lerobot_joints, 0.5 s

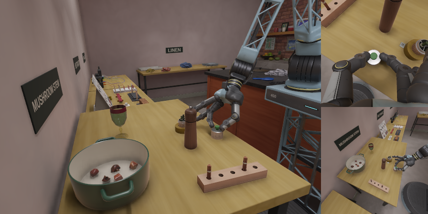R joints -31 23 -34 146 126 42 -62, 582 98 54, 57 37 -73, 55 -84 1, 22, tips 0 -23 177, 30 125 157, 0 23 179, -30 119 162. Torso joints 498. Camera 960 740 384, -20 -93 -32, -97 23 -5
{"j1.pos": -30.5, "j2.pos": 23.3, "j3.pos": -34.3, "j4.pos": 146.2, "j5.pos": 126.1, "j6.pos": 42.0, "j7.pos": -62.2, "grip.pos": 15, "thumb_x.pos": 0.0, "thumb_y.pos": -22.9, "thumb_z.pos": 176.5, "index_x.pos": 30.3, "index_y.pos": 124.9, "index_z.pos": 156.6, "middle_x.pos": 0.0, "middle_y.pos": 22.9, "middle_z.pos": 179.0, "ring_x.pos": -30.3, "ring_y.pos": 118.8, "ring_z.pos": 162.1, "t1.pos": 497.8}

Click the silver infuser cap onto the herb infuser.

{"j1.pos": -30.3, "j2.pos": 21.0, "j3.pos": -34.3, "j4.pos": 145.8, "j5.pos": 123.6, "j6.pos": 39.9, "j7.pos": -60.1, "grip.pos": 5, "thumb_x.pos": 0.0, "thumb_y.pos": -6.0, "thumb_z.pos": 168.5, "index_x.pos": 30.3, "index_y.pos": 110.6, "index_z.pos": 167.9, "middle_x.pos": 0.0, "middle_y.pos": -5.4, "middle_z.pos": 166.3, "ring_x.pos": -30.3, "ring_y.pos": 109.2, "ring_z.pos": 169.6, "t1.pos": 497.8}
